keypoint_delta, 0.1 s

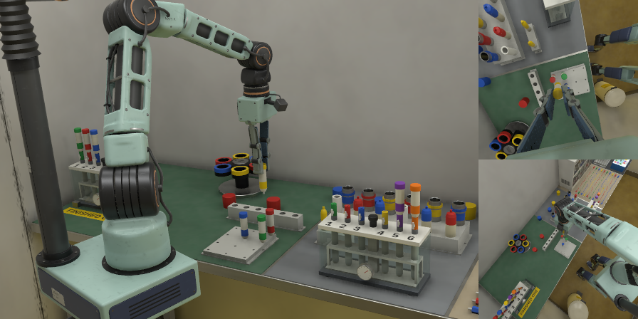R 15 557 1586, 0 100 0, -52 -1 -85, 20. Base. Camera 1640, -2 32 95, 100 7 0

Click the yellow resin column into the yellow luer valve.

R537487465491500484511500516 B500500500
